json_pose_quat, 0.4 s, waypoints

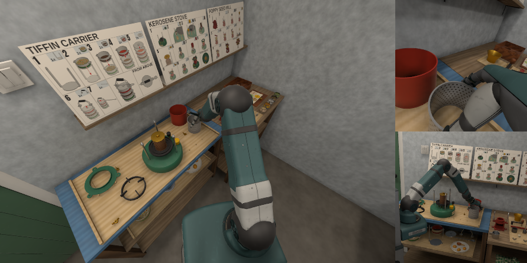R 713 74 97, 23 42 -88, 88 -48 0, 96, tips 15 -13 123, 21 105 124, 4 103 125. Base. Camera 17 161 773, 65 -10 -75, -15 -99 0
{"arm": {"position": [0.713, 0.074, 0.097], "rotation": [0.125, -0.834, -0.494, -0.209], "gripper": 0.096, "thumb": [0.015, -0.013, 0.123], "index": [0.021, 0.105, 0.124], "middle": [0.004, 0.103, 0.125]}, "base": [0.000, 0.000, 0.000]}

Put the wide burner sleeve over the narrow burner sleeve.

{"arm": {"position": [0.713, 0.074, 0.096], "rotation": [0.125, -0.834, -0.494, -0.211], "gripper": 0.089, "thumb": [0.015, -0.002, 0.125], "index": [0.021, 0.099, 0.126], "middle": [0.004, 0.097, 0.125]}}
